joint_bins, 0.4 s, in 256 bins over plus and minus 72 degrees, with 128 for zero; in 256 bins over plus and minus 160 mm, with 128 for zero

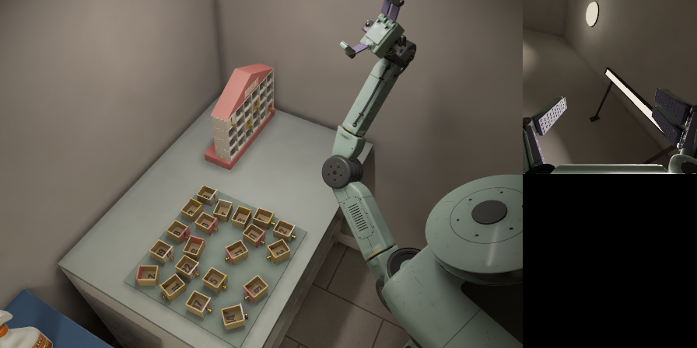R joints 9 107 36 69 -89 83 -99, 593 -90 766, -5 75 66, -11 -66 74, 120. Torso joints 556. Base. Camera 56 601 1255, 51 -39 -76, -62 -79 -1

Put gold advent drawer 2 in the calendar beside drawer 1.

116 128 141 124 124 125 137 255 128 128 128 128
